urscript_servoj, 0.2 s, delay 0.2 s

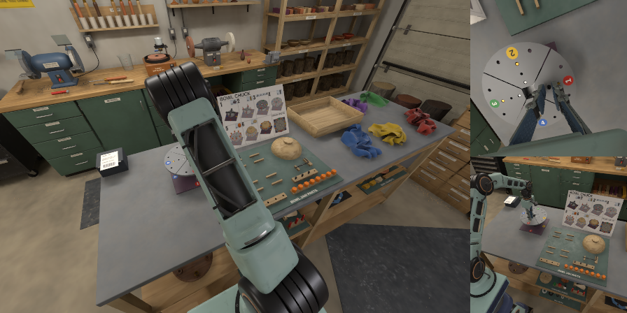R joints -12 47 -18 77 16 58 85, 623 17 133, 0 0 -100, -100 6 0, 18. Torso joints 454. Base. Camera -5 99 716, 66 -31 -68, -43 -90 0
servoj([-0.2168, 0.8221, -0.3105, 1.3476, 0.2706, 1.0155, 1.4901])
rq_move(222)
set_torso([0.454])
set_base([0.000, 0.000, 0.0000])

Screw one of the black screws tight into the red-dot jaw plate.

servoj([-0.0875, 0.7970, -0.0983, 1.3583, 0.0855, 0.9871, 0.6569])
set_base([0.000, 0.000, -0.0002])
